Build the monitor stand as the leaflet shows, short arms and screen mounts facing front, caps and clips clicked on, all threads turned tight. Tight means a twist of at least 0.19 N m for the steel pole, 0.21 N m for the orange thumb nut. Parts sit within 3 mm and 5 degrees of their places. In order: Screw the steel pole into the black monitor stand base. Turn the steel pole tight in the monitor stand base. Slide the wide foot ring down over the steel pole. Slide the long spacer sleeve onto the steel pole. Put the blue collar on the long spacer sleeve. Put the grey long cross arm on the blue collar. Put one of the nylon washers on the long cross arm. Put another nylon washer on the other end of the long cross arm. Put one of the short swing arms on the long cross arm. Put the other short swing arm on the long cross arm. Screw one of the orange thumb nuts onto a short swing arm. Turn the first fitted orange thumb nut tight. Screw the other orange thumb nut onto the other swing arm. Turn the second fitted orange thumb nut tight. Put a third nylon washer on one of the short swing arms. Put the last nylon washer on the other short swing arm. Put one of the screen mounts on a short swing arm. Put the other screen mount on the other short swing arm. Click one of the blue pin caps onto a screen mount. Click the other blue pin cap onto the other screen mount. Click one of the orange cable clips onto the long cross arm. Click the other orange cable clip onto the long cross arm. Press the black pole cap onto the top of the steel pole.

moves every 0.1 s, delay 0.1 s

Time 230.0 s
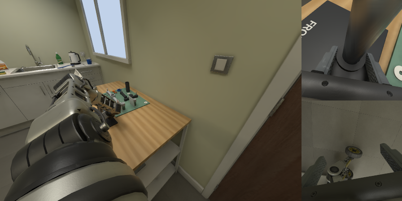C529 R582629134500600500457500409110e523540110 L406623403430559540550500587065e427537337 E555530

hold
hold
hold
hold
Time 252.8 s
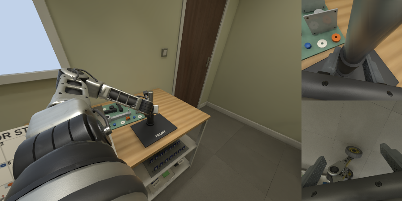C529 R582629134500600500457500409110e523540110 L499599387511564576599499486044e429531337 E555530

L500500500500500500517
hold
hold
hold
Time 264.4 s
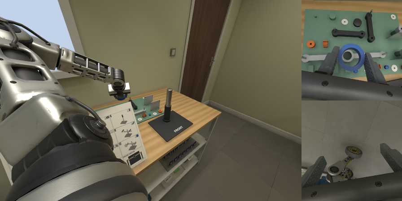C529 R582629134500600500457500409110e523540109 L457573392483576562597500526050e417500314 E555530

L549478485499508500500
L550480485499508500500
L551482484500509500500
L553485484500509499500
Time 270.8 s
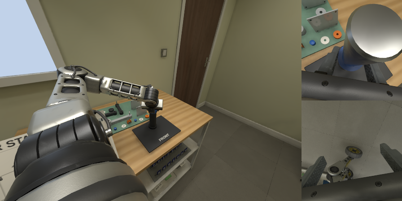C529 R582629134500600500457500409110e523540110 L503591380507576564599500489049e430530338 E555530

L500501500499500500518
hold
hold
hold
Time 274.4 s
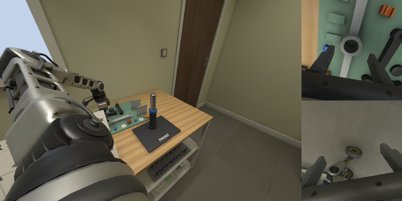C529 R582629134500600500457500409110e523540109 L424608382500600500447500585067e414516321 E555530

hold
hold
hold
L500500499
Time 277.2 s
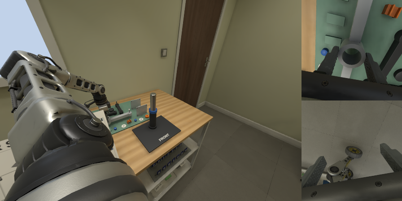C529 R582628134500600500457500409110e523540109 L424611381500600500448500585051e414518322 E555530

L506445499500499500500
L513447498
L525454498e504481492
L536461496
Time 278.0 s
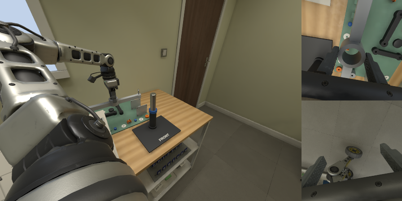C529 R582628134500600500457500409110e523540109 L449570378499600499445500584051e417502315 E555530

L544467496501499499500
L545467495e516490510
L546467495e519489511
L547470495500499499500e522489513
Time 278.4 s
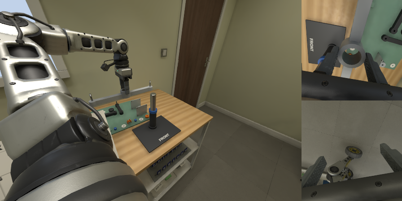C529 R582629134500600500457500410110e523540109 L469556376499600500444499583051e424498320 E555530

L550478494e526489514
L552487494500499499500e530488514
L554493494501499500500e535488513
L555496495e538487511
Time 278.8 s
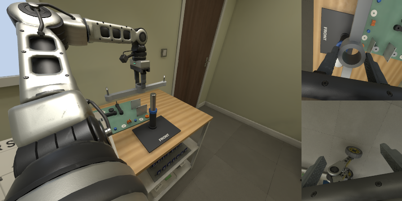C529 R582629134500600500457500409110e523540109 L491550373499600500442499582051e438492326 E555530

L555498495500499499500e541488510
L552499495e538493510
L543499495e530500510
L531498496501500499500e520503508
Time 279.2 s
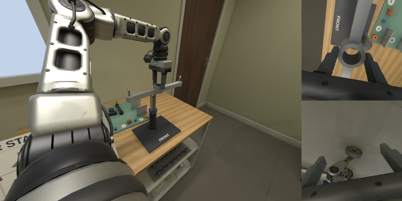C529 R582629134500600500457500409110e523540109 L511550371499600499441500581051e451489330 E555530

L516497499e510503504
L505498500
hold
hold
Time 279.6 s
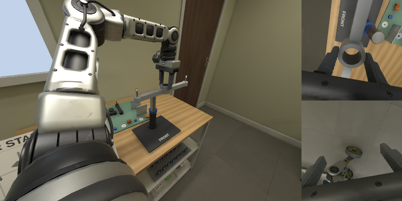C529 R582628134500600500457500409110e523540109 L518550370500600500441500581051e457490332 E555530

hold
hold
L499498500
L499497501
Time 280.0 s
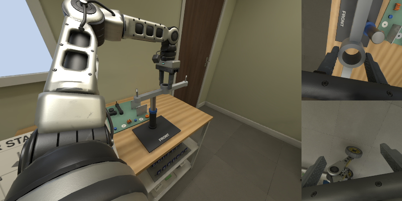C529 R582628134500600500457500409110e523540109 L517550370500600500441500581051e457490332 E555530

hold
hold
L500499499
hold
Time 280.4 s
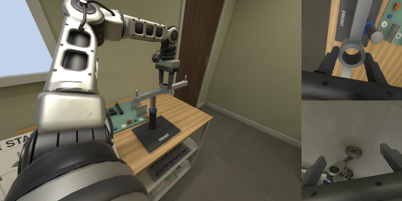C529 R582628134500600500457500409110e523540109 L517550371500600500441500581051e457490332 E555530

L494499502
L484500507
L475500512
L470501515
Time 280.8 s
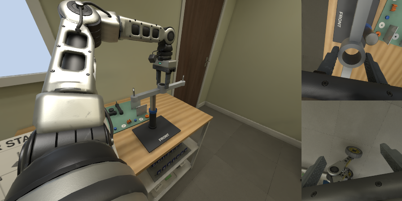C529 R582628134500600500457500409110e523540109 L511550374500600500441500581051e452492332 E555530

L473503513
L482506508
L491508504
L496508501
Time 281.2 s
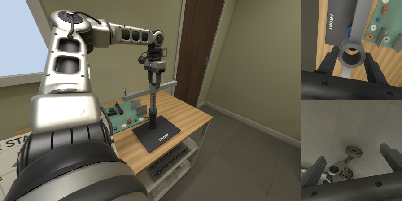C529 R582628134500600500457500409110e523540109 L502553378500600500441500581051e446496333 E555530

L499507500
L500507500
L500507500
L500507499
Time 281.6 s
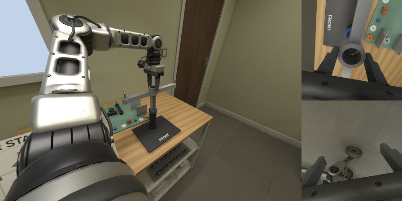C529 R582628134500600500457500409110e523540109 L502557378500600500441500581051e445498334 E555530

L500506499
hold
hold
hold
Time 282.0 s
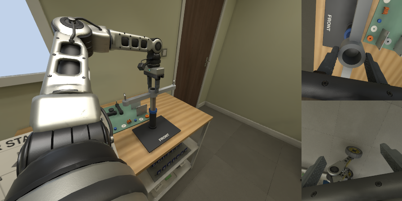C529 R582628134500600500457500409110e523540109 L502559378500600500441500581051e445498334 E555530

L500506500
L500514500
L500520500e501504503
L500522500e502503503
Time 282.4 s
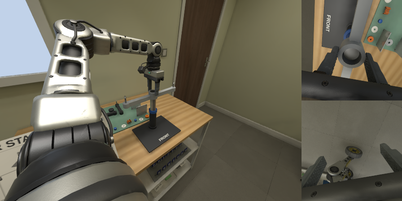C529 R582628134500600500457500409110e523540109 L502565378500600500441500581051e445500335 E555530

L500523499
L500523499
L500522500
L499521500
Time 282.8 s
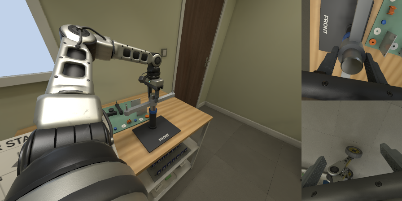C529 R582629134500600500457500409110e523540109 L502574378500600500441500581051e445502336 E555530

L500516500
L500511500
L500507500
L500505499
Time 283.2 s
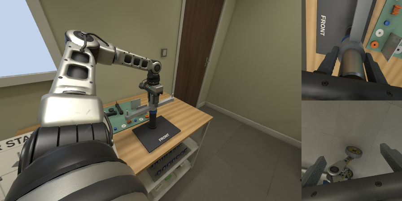C529 R582629134500600500457500409110e523540109 L502582378500600500441500581051e446505338 E555530

L500502499
hold
hold
L500501500500500500516
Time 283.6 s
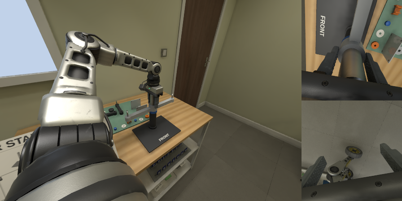C529 R582629134500600500457500409110e523540109 L502583378500600500441500581051e446506339 E555530

hold
hold
hold
hold
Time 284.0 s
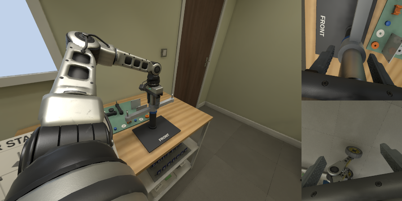C529 R582629134500600500457500409110e523540109 L502583378500600500441500581067e446506339 E555530

hold
L500492500
L500479500
L500466500
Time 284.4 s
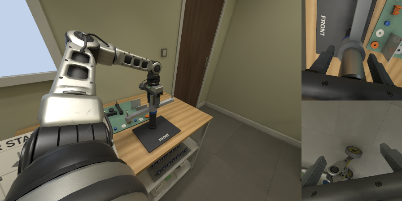C529 R582629134500600500457500409110e523540109 L502580378500600500441500581067e446505338 E555530

L500456500
L492454500499502500500
L479459500499506500500e485491488
L466478501500510501500
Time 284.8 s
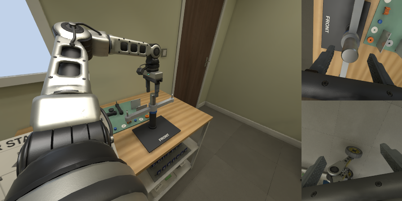C529 R582629134500600500457500409110e523540109 L498560378500600500445500583067e441500334 E555530

L458501501500514501500
L458522501500514500500
L463535501500512500500e471522492
L468541501500511501500e480512491
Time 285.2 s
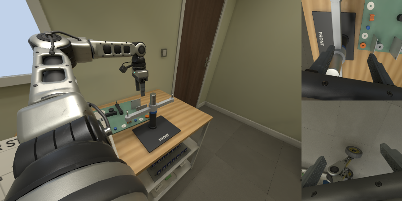C529 R582628134500600500457500409110e523540109 L481566379500600500462500593067e427509330 E555530

L469543500500510501500e485506491
L470543500500510500500e489502492
L470543501500510500500
L471544501500509501500
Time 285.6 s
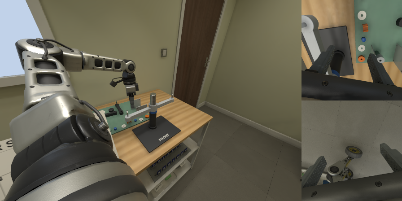C529 R582629134500600500457500410110e523540110 L467586379500600500477500597067e422511327 E555530

L472544501500509501500
L474544500500508500500
L478545500500507500500
L484541500501505500500
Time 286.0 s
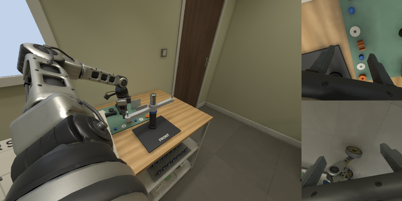C529 R582629134500600500457500409110e523540110 L456606379500600500490500599067e421515328 E555530

L489532500501503500500
L493520500500502500500
L497508500
L499501500
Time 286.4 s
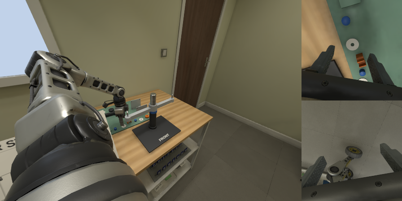C529 R582629134500600500457500409110e523540109 L453615379500600500493500600067e422518329 E555530

hold
hold
L499510501500500501480
L499520501
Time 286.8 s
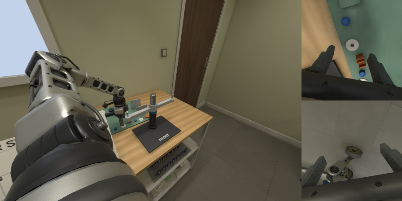C529 R582629134500600500457500409110e523540110 L452617380500600500493500600067e422519330 E555530

L500521500
L500517500
L499514500
L499512500
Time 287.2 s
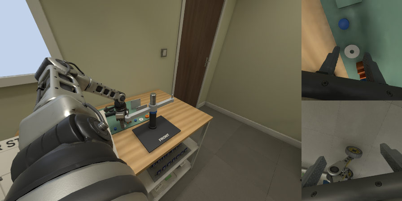C529 R582629134500600500457500409110e523540109 L452625380499600500493500600047e423524332 E555530

L500507500
hold
hold
L500501500500500500460
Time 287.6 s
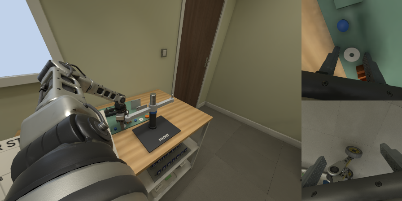C529 R582629134500600500457500409110e523540110 L452626380499600500493500600047e424525333 E555530

L500501500500500500460
L500501500500500500462
hold
hold
